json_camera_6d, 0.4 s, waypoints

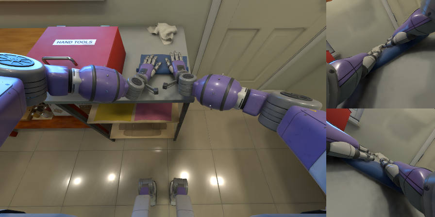R 51 -190 667, -13 2 99, -1 -100 2, 30, tips 54 104 75, 27 143 97, 4 154 102, -18 145 97. L -54 -172 664, 17 4 98, -11 99 -2, 29, tips 56 -104 74, 27 -143 96, 4 -153 102, -18 -145 98. Base. Head 0 62. Camera 1316, 0 -47 -88
{"right": {"position": [0.051, -0.190, 0.667], "rotation": [-0.992, 0.010, -0.129, -0.013, -1.000, 0.023], "gripper": 0.030, "thumb": [0.054, 0.104, 0.075], "index": [0.027, 0.143, 0.097], "middle": [0.004, 0.154, 0.102], "ring": [-0.018, 0.145, 0.097]}, "left": {"position": [-0.054, -0.172, 0.664], "rotation": [0.979, 0.104, -0.174, -0.109, 0.994, -0.018], "gripper": 0.029, "thumb": [0.056, -0.104, 0.074], "index": [0.027, -0.143, 0.096], "middle": [0.004, -0.153, 0.102], "ring": [-0.018, -0.145, 0.098]}, "base": [0.000, 0.000, 0.000], "head": [0.001, 1.081]}

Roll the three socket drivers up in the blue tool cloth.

{"right": {"position": [0.051, -0.193, 0.661], "rotation": [-0.992, 0.011, -0.125, -0.014, -1.000, 0.022], "gripper": 0.030, "thumb": [0.055, 0.104, 0.075], "index": [0.027, 0.144, 0.096], "middle": [0.004, 0.154, 0.102], "ring": [-0.018, 0.145, 0.097]}, "left": {"position": [-0.054, -0.175, 0.658], "rotation": [0.979, 0.104, -0.174, -0.109, 0.994, -0.020], "gripper": 0.030, "thumb": [0.055, -0.104, 0.074], "index": [0.027, -0.143, 0.096], "middle": [0.004, -0.153, 0.102], "ring": [-0.018, -0.145, 0.097]}, "base": [0.000, 0.000, 0.000], "head": [0.001, 1.081]}
